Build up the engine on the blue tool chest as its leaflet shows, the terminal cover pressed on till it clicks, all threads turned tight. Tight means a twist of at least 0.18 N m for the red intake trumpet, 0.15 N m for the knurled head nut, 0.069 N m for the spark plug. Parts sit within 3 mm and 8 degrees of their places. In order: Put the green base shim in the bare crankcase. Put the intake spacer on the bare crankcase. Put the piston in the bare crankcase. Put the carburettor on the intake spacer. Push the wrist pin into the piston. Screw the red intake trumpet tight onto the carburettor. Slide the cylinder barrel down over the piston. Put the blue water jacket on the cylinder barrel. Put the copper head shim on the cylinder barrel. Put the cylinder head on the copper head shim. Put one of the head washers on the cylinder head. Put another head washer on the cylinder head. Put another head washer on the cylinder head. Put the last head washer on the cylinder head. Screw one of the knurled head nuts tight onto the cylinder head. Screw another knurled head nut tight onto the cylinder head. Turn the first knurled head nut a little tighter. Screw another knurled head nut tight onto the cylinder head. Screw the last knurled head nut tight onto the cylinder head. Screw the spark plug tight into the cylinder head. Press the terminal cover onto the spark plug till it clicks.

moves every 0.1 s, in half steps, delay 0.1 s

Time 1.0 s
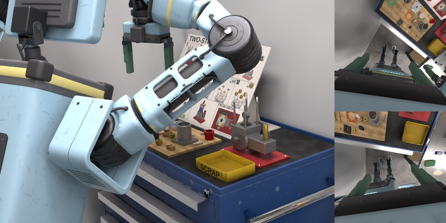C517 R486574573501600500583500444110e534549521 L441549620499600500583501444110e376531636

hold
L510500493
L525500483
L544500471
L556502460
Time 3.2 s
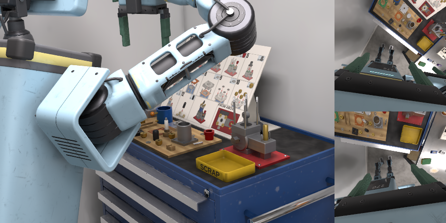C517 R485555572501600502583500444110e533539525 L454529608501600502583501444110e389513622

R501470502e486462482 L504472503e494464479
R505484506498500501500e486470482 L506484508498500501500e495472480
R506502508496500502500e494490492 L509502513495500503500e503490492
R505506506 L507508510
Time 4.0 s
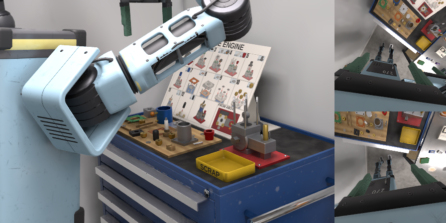C517 R487550574500600500583500444110e530531522 L456525610499600499583500444110e389506618

Le490488489
Le487478480
Le484474472
Le488476472
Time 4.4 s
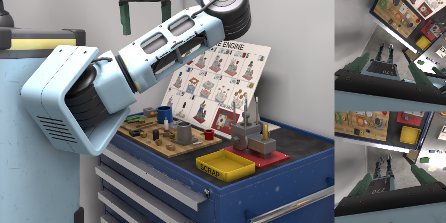C517 R486549573500600500583500444110e530531521 L456524610499600500583501444110e387503615

Le486476469
L499496498502500499500e486474464
Le492478466
Le493480463
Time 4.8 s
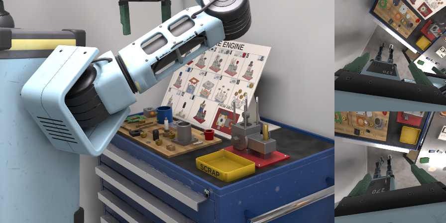C517 R486549573500600500583500444110e530531522 L455524610499600500583501444110e384498609

Le498482465
L500498500
hold
hold
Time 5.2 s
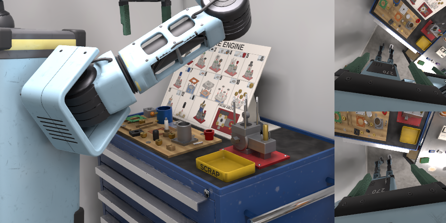C517 R486549573500600500583500444110e530531522 L455524610499600500583501444110e383494602

hold
hold
hold
B503504504
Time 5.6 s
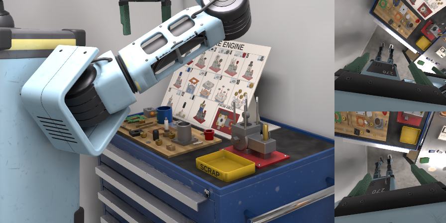C517 R486549573500600500583500444110e530531522 L455524610499600500583501444110e383495603

L500500500 B507511512
B513518521
B518525528
B521530533
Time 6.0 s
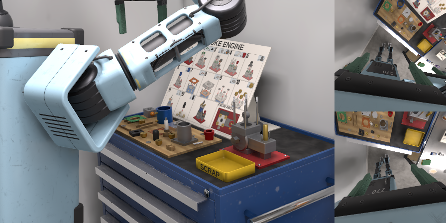C517 R482549582500600501585500448110e528531530 L450524617499600500585501447110e380495607

B522532536
B521532536
B520530533
B517525528
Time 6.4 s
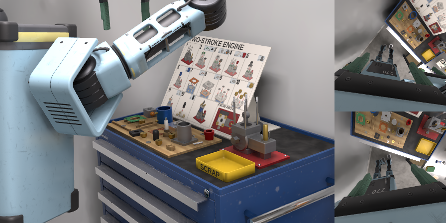C517 R470549607500600500590500457110e522531559 L434524639499600500590501457110e366495619

B513518521
B507511512
R505500493
hold
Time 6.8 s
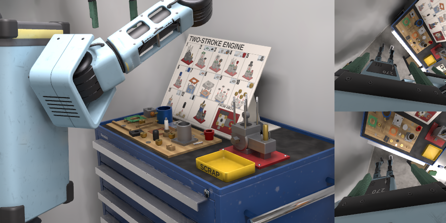C517 R462549619501600500593499462110e516531577 L425524649499600499592500462110e356495626

hold
hold
hold
hold
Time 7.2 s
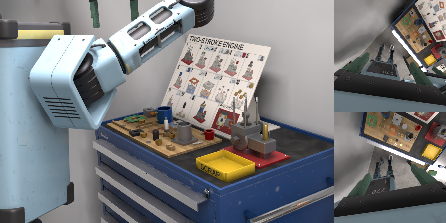C517 R463549618500600500592500462110e516531576 L426524647499600500592501462110e357495626

hold
hold
hold
hold
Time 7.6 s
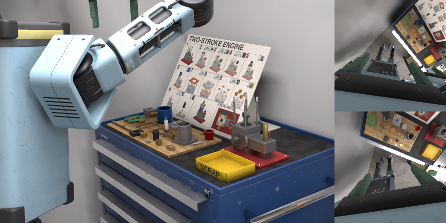C517 R463549618500600500592500462110e516531576 L426524647499600500592501462110e357495626

R500520500500502500495e504498489
R500542500500504500484e509498478
R501564502500504500500e513502473
R501582506500506500493e515514481
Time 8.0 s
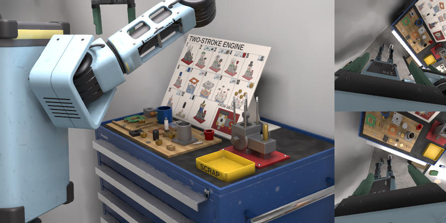C517 R463555618501600500592500460094e517531574 L425524648499600500592501462110e357495626

R503592523500512500500e514530502
R507588544500516500494e509534518
R508584559500518500500
R508574568500518500496
